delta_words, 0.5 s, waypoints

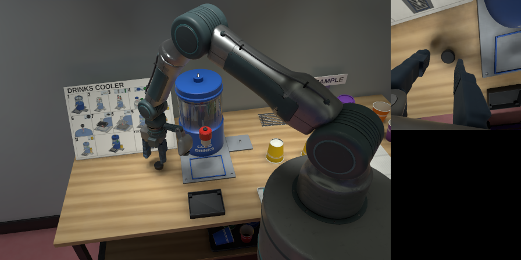R -180 875 886, 0 100 1, 92 1 -40, 54. Base. Camera 936, -4 64 77, 100 6 0

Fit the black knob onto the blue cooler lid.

R left 3 down 47 away 2 tipaway 0
